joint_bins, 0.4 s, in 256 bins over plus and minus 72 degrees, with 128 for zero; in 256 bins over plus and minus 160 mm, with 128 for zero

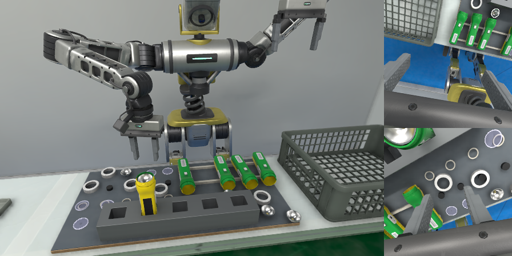R joints 111 50 -119 112 98 -74 72, 412 -214 175, 0 0 -100, -25 -97 0, 48. L joints -12 135 45 107 -40 97 -137, 326 237 452, 0 0 -100, 0 -100 0, 110. Torso joints 463. Base. Camera 957 -138 520, -89 10 -44, 12 99 -2

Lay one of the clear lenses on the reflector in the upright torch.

111 140 118 155 95 139 170 112 128 128 128 128 128 128 128 255 129 128 128 128
